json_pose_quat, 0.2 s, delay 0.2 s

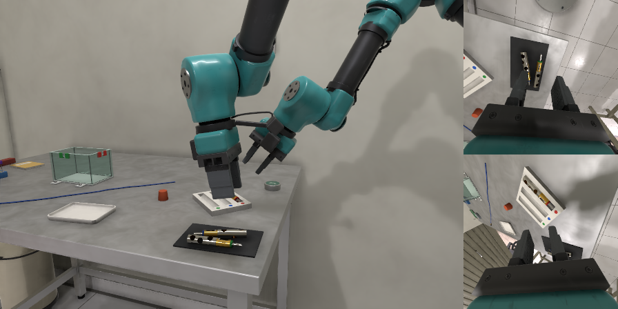R 623 -75 121, 57 16 -81, -77 -24 -59, 29. L 566 120 124, -17 -6 -98, -34 94 0, 43. Camera 270 531 293, 56 -80 -21, -82 -57 0
{"right": {"position": [0.623, -0.075, 0.121], "rotation": [0.246, -0.766, 0.563, -0.189], "gripper": 0.029}, "left": {"position": [0.566, 0.120, 0.124], "rotation": [0.087, 0.173, -0.981, 0.015], "gripper": 0.043}}

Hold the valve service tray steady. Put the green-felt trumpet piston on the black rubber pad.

{"right": {"position": [0.620, -0.075, 0.126], "rotation": [0.244, -0.766, 0.564, -0.189], "gripper": 0.030}, "left": {"position": [0.566, 0.120, 0.131], "rotation": [0.089, 0.173, -0.981, 0.014]}}
